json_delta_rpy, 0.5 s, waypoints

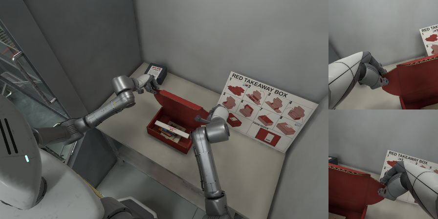R 693 -191 994, 26 35 -90, 97 -12 23, 3, tips 17 39 134, 25 57 136, 7 60 135, -11 60 131. L 691 125 995, 27 -35 -90, -96 -13 -23, 1, tips 17 -40 135, 25 -57 136, 6 -58 136, -11 -58 132. Base. Camera 119 -300 1827, 48 32 -82, 53 -85 -2

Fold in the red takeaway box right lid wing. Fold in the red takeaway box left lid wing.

{"right": {"position": {"x": -26.9, "y": 5.9, "z": -0.7}, "rotation": {"roll": 2.0, "pitch": 6.4, "yaw": -20.0}, "grip": 0.00, "thumb": {"thumb_x": 1.6, "thumb_y": 17.0, "thumb_z": -6.0}, "index": {"index_x": -2.4, "index_y": -10.5, "index_z": -4.1}, "middle": {"middle_x": -0.8, "middle_y": -6.0, "middle_z": -2.6}, "ring": {"ring_x": -0.1, "ring_y": -6.3, "ring_z": -0.9}}, "left": {"position": {"x": -26.8, "y": -5.9, "z": -0.9}, "rotation": {"roll": -2.0, "pitch": 6.7, "yaw": 19.9}, "grip": 0.00, "thumb": {"thumb_x": 2.1, "thumb_y": -20.1, "thumb_z": -8.3}, "index": {"index_x": -3.0, "index_y": 13.0, "index_z": -5.6}, "middle": {"middle_x": 0.1, "middle_y": 5.3, "middle_z": -3.5}, "ring": {"ring_x": -0.1, "ring_y": 9.3, "ring_z": -1.7}}}
